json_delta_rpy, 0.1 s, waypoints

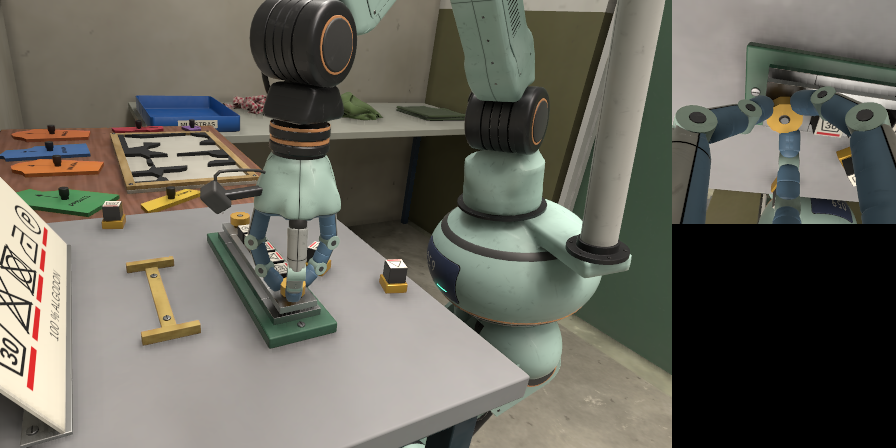R 384 327 55, -1 0 -100, -7 -100 0, 20, tips 0 -17 146, 17 4 145, -13 13 145. Base. Camera 443 774 323, -20 -90 -39, -98 19 8

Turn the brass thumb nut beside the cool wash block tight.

{"arm": {"position": {"x": -0.6, "y": -0.9, "z": 1.0}, "rotation": {"roll": 0.0, "pitch": 0.0, "yaw": -1.5}, "grip": 0.21, "thumb": {"thumb_x": 2.0, "thumb_y": 31.1, "thumb_z": -20.5}, "index": {"index_x": -46.0, "index_y": 0.0, "index_z": -33.0}, "middle": {"middle_x": 24.5, "middle_y": -39.5, "middle_z": -33.0}}, "base": {"forward": 0.0, "left": 0.8, "turn_left": 0.0}}
